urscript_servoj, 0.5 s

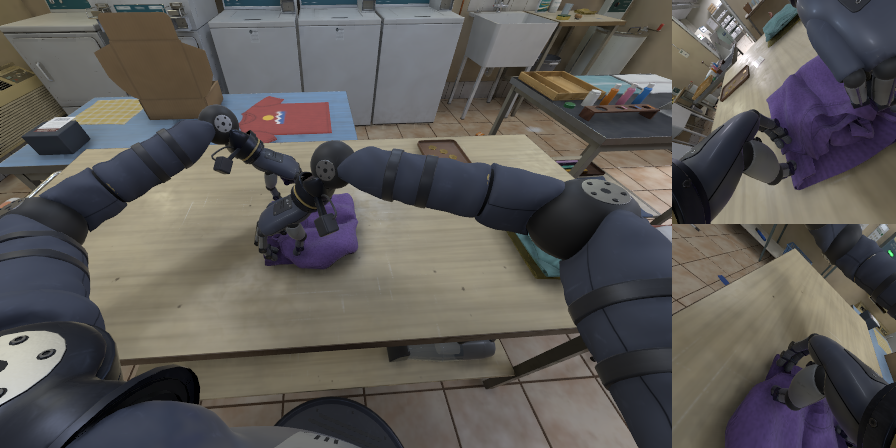R joints 90 -5 -93 82 109 -55 -33, 382 219 885, 0 0 -100, -39 92 0, 30, tips 15 24 124, 24 69 125, 6 70 126, -10 40 66, -21 39 59. L joints 61 63 -56 95 103 -69 -42, 532 280 883, 1 -3 -100, -39 92 -4, 26, tips 15 -26 125, 24 -67 126, 6 -67 125, -10 -40 66, -22 -39 59. Torso joints 598. Base. Head 18 48. Camera 125 25 1308, 64 21 -74, 31 -95 0
servoj([1.5691, -0.0800, -1.6229, 1.4305, 1.9105, -0.9543, -0.5805]) # right
rq_move(175) # right
set_thumb([0.015, 0.024, 0.124]) # right
set_index([0.024, 0.069, 0.125]) # right
set_middle([0.006, 0.070, 0.126]) # right
set_ring([-0.010, 0.040, 0.066]) # right
set_little([-0.021, 0.039, 0.059]) # right
servoj([1.0693, 1.0956, -0.9719, 1.6551, 1.8049, -1.2074, -0.7380]) # left
rq_move(186) # left
set_thumb([0.015, -0.026, 0.125]) # left
set_index([0.024, -0.067, 0.126]) # left
set_middle([0.006, -0.067, 0.125]) # left
set_ring([-0.010, -0.040, 0.066]) # left
set_little([-0.022, -0.039, 0.059]) # left
set_torso([0.598])
set_base([0.000, 0.000, 0.0000])
set_head([0.3157, 0.8368])

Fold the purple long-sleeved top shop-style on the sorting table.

servoj([1.5671, -0.0628, -1.6207, 1.4431, 1.9099, -0.9577, -0.5850]) # right
rq_move(231) # right
set_thumb([0.015, 0.035, 0.125]) # right
set_index([0.024, 0.059, 0.125]) # right
set_middle([0.006, 0.058, 0.126]) # right
servoj([1.0717, 1.0814, -0.9755, 1.6542, 1.7931, -1.2046, -0.7259]) # left
rq_move(239) # left
set_thumb([0.015, -0.037, 0.125]) # left
set_index([0.024, -0.056, 0.125]) # left
set_middle([0.006, -0.057, 0.125]) # left
set_little([-0.021, -0.039, 0.059]) # left
set_base([0.000, 0.000, -0.0003])
set_head([0.3141, 0.8369])
